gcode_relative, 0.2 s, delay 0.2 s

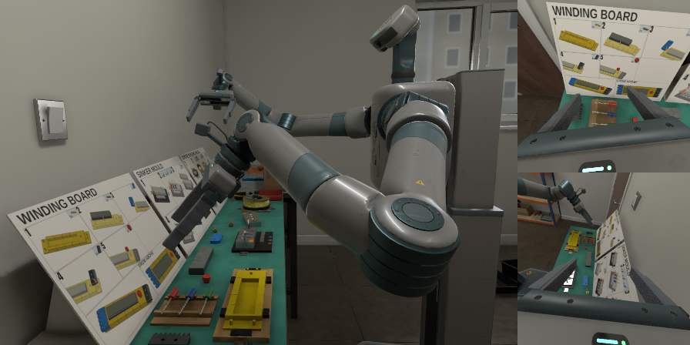R 701 -115 1193, 2 82 -58, 100 4 8, 128. L 573 449 967, 66 11 -74, 31 -94 14, 111. Camera 270 1053 1181, 20 -97 -16, -98 -20 -3

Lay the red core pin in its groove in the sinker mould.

T1 G91 G1 X0.5 Y-1.0 Z-0.3
T2 G91 G1 X2.1 Y-4.4 Z-14.8 A0.0 B1.2 C8.9 S30.8
